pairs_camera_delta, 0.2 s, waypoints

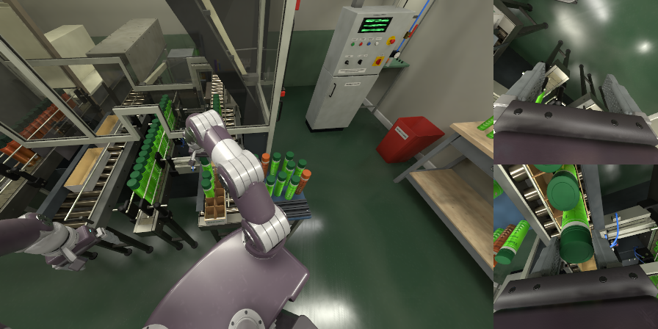R -232 -25 903, 0 45 89, -100 -2 1, 51. L -483 285 536, 0 62 79, -71 56 -43, 94. Base. Head -45 52. Camera 1039, 0 -61 -79

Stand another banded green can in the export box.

R: position x=-1 y=+21 z=+24 rotation rx=+0.1 ry=+0.0 rz=-0.1 grip=-10 | L: position x=+0 y=+0 z=+0 rotation rx=+0.1 ry=+0.0 rz=+0.0 | base forward=+0 left=+0 turn_left=+0.0
